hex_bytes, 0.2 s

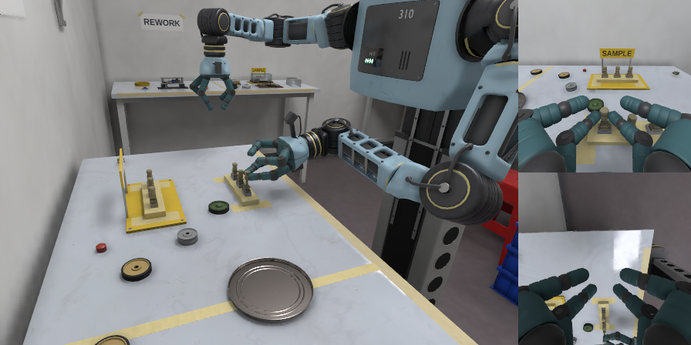R -122 188 935, 0 100 0, 94 0 35, 34, tips 19 -25 110, 19 25 110, -19 20 131, -19 -19 131. L -10 262 639, -90 24 -36, -37 1 93, 34, tips 19 25 110, 19 -25 109, -19 -13 132, -19 13 132. Base. Camera 343, 1 40 92, 100 -4 0

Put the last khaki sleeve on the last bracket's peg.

800800800800800800B328008008008008008008008008008008008007EE806818800800800B25800800800800800800800800800800800800800800800
